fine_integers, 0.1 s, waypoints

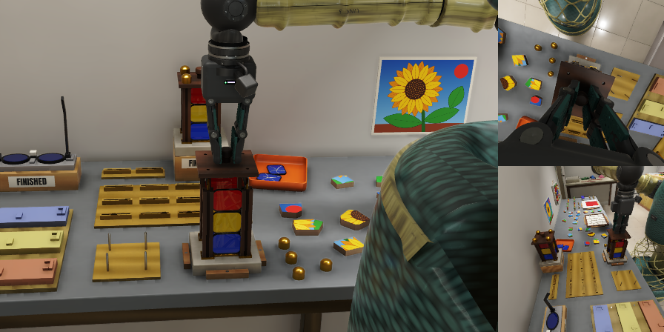R 557 225 1003, 0 0 -100, 5 100 0, 18. Base. Camera -481 383 1426, 90 -17 -40, -17 -98 3
55652,22495,100305,-766,-31390,-37,1834,0,0,0

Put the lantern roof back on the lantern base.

55270,22539,99986,-673,-31398,-35,1023,68,4,2
